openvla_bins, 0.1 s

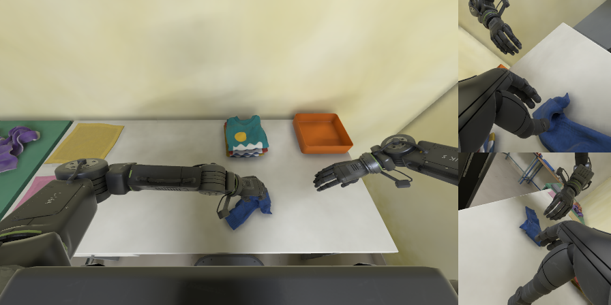R 342 114 570, -17 60 78, -97 4 -24, 81, tips 13 -11 103, 18 89 104, 3 90 105, -10 90 102, -24 88 86. L 84 154 570, 18 55 82, -97 25 4, 25, tips 13 -20 104, 18 -58 105, 4 -58 106, -11 -58 103, -23 -60 92. Base. Head 0 54. Camera 1423, 0 -58 -81

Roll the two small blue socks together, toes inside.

128 128 128 128 128 128 255 128 128 128 128 128 128 128 128 128 128 128 128 128 128 128 130 127 127 128 124 130 79 128 128 128 128 128 128 128 128 128 128 128 128 128 128 128 128 128 128 128 128
